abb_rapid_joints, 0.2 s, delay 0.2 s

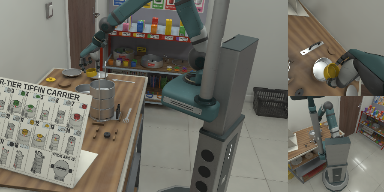R joints -25 19 112 21 -6, 518 228 1062, -12 -13 -98, 85 49 -17, 30, tips 15 16 124, 15 77 125, 6 45 63. Torso joints 701. Base. Camera -460 1215 1620, 50 -74 -45, -81 -58 6
MoveAbsJ [-25.1,18.8,112.5,21.4,-6.0], vmax, fine, tool0;
g_MoveTo 30.4;
Set_thumb [14.9,15.6,124.0];
Set_index [15.4,77.3,125.4];
Set_middle [6.0,44.7,62.7];
Set_torso [700.6];
Set_base [0.0,0.0,0.0];

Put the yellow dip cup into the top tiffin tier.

MoveAbsJ [-35.4,10.7,117.4,21.4,-6.4], vmax, fine, tool0;
g_MoveTo 15.3;
Set_thumb [16.2,23.7,123.2];
Set_index [16.0,69.5,124.4];
Set_middle [6.0,44.2,62.9];
